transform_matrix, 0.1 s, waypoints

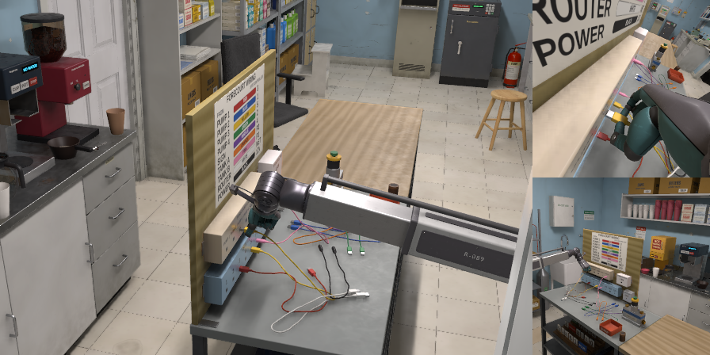R 826 -105 183, 32 6 -94, -1 -100 -7, 0, tips 18 36 104, 19 60 104, 7 32 69, -8 29 64, -17 31 56. Base. Camera 385 1384 1028, 24 -89 -40, -96 -27 2
matrix: 0.946 -0.012 0.323 0.826 -0.034 -0.997 0.064 -0.105 0.321 -0.072 -0.944 0.183; gripper: 0.000; thumb: 0.018 0.036 0.104; index: 0.019 0.060 0.104; middle: 0.007 0.032 0.069; ring: -0.008 0.029 0.064; little: -0.017 0.031 0.056
base: 0.000 0.000 0.000

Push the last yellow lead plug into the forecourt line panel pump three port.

matrix: 0.947 -0.012 0.322 0.829 -0.046 -0.994 0.100 -0.104 0.319 -0.110 -0.941 0.183; thumb: 0.019 0.044 0.098; index: 0.020 0.051 0.100; middle: 0.007 0.032 0.070; ring: -0.008 0.029 0.063; little: -0.016 0.031 0.056
